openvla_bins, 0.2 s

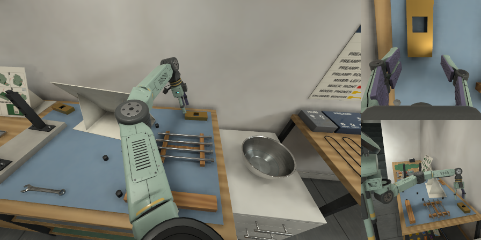R 24 -77 801, 31 74 60, -9 65 -76, 70. Base. Camera 558, 0 -75 -66

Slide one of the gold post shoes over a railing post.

129 127 131 128 128 127 149 128 128 128
